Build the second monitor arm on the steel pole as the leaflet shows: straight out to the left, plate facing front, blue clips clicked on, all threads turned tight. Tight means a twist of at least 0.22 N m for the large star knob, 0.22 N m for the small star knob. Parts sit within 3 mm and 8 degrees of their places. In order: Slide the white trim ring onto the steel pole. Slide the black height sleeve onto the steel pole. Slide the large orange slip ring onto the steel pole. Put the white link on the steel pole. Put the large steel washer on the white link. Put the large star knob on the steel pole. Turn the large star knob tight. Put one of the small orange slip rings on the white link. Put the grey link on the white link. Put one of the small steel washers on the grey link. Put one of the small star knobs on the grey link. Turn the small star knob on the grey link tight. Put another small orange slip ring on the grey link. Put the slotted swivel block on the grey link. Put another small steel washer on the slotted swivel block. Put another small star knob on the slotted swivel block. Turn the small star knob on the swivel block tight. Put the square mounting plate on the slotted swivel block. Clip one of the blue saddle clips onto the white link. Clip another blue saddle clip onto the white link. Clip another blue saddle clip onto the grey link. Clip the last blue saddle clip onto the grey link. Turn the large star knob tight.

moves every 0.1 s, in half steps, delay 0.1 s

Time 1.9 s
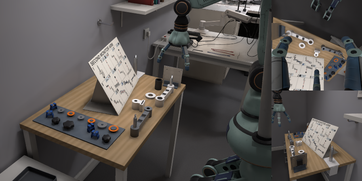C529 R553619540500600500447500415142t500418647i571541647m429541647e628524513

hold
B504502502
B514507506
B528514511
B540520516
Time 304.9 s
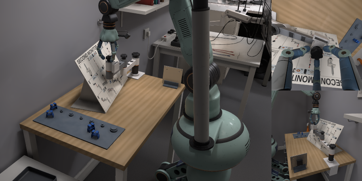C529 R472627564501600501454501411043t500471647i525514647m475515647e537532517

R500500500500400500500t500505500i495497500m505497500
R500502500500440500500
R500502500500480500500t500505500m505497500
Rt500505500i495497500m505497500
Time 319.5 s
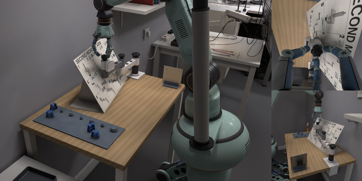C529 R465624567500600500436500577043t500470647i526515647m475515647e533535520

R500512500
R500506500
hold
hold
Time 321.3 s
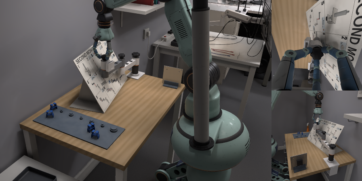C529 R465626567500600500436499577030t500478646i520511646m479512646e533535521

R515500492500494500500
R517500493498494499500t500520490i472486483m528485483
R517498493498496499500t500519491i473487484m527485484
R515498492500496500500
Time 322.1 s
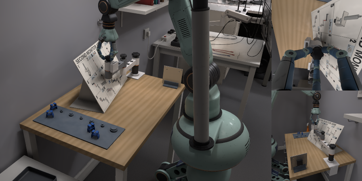C529 R471627564499600500432499573030t500478646i520512646m479512646e537533518

hold
hold
hold
R500500500500518500500
R500500500500534500500
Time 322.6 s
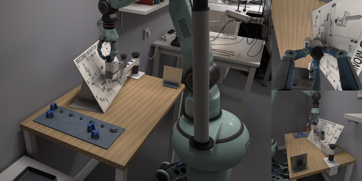C529 R471626564500600501432500574030t500478646i520511646m479512646e537532518

R500500500500526500500
Rt500520490i470488483m527483483
R500498500t500522488i467487479m529480480
R500498500500502500500t500525486i464486476m531478476
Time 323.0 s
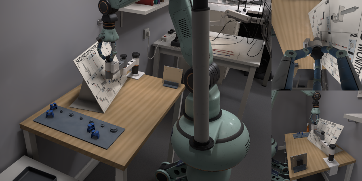C529 R471627564500600501444500583029t500478646i521510646m481514646e537532518

Rm531478477
Rt500524487
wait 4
R500500500498508499500i464486477m530477477
R500500500498514499500
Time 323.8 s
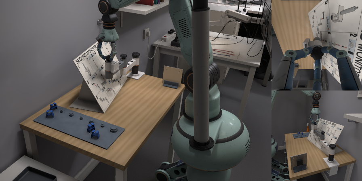C529 R471627564500600501444499583029t500479645i520511646m481514646e537532518

R500498500500512500500
hold
hold
Ri464487476m529475477
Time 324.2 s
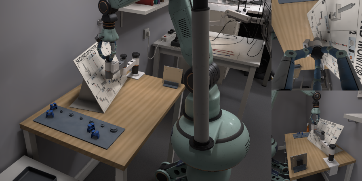C529 R471626564500600500450500587029t500479645i519512646m481513646e537533518

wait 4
Ri464488477m528474477
hold
hold
R502500501500506500500
R502500501500510500500
R502498499500508500500
hold
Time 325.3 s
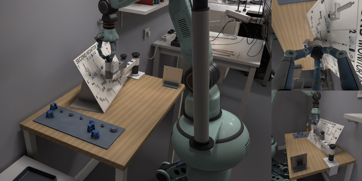C529 R471627564500600500453500588028t500479645i519512646m481513646e537533518

R500500500
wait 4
Ri464487476m528474477
hold
hold
Rt500513495i481492491m516487491
Rt500501500i499500500m501500500
Rt500498500i502501500m499501500
Rt500496500i502502500m497502500
Rt500496499i502502499m496501499
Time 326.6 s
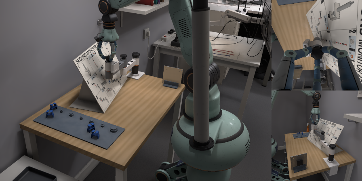C529 R471626564500600500454500589032t500477646i522513647m480514647e537532518

Rm497501500
Rt500499500i502502500
Rt500499501m498500501
Rt500498501i502500500
hold
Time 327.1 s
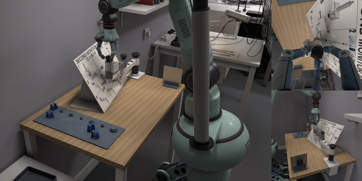C529 R471627564500600500454500589041t500472646i524515646m476515647e537533518

Ri501500500m499500500
Rt500499500
hold
R500490500t500492500i507504500m493504500
R501474502
R508468515500502500500
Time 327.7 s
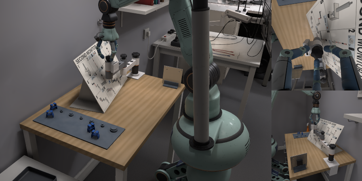C529 R471625564500600500454500589050t500467646i528517646m472517647e537532518

R517474534500506500500
R528480559500508500500
R539480580500510500500
R545482593500510500500
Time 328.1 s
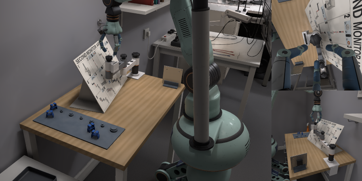C529 R476619574500600500458500591058t500463646i532519646m468519647e539532519

R547486595500510500500
R546492597501512498500
R545500599502512499500
R544514597502510501500
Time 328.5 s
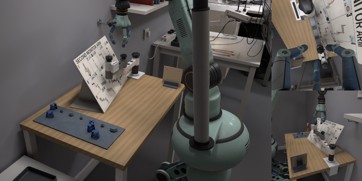C529 R486616595500600500466500594058t500463646i532519646m468519647e538535528

R543532594502512501500
R538544591502512499500
R536550590502510499500
R536552588500512500500
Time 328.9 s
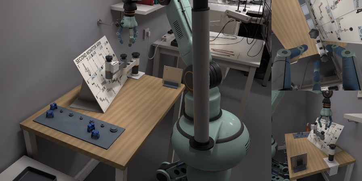C529 R495625618500600500475500597058t500463646i532519646m468519647e537544544

R536554588500512500500
R534552583502510499500
R531550578502510499500
R523546561502508501500
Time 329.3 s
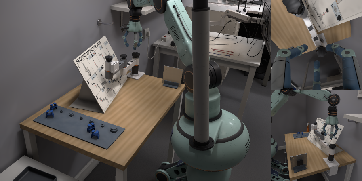C529 R502635634500600499482501598058t500463646i532519646m468519647e537554556

R515538540502506501500
R508530521
R503522509
R499514502502500501500
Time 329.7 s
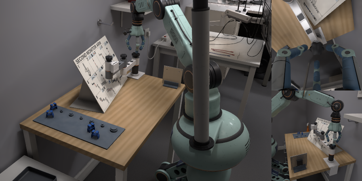C529 R505643642500600500486500599058t500463646i532519646m468519647e537562564

hold
hold
R500500500
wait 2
R502508499
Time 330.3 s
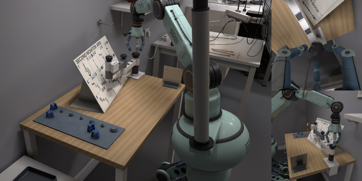C529 R505644642500600500486500599058t500463646i532519646m468519647e537563564

R502518499
R502522501
R500520500
R500516500
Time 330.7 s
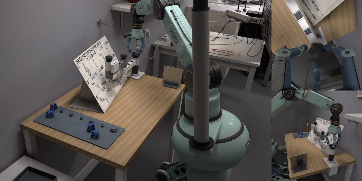C529 R506648642500600500486500599058t500463646i532519646m468519647e537563564

R500512500
hold
R500502500
Rt500504500i496498500m505497500
